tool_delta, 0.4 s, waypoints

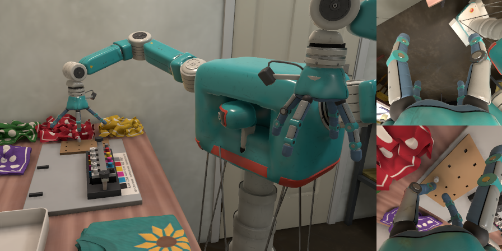R -408 400 1207, 0 100 1, 30 1 -95, 20, tips 0 -17 123, 96 0 108, 0 17 123, -96 0 109. L 216 187 524, 0 100 -1, -64 1 77, 126, tips 0 73 123, 73 0 123, 0 -73 123, -73 0 123. Base. Camera 488, 1 30 95, 100 -3 0

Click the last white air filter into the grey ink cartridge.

R496492546500500501501t500499500i500500500m500500500r500500500 L500500500
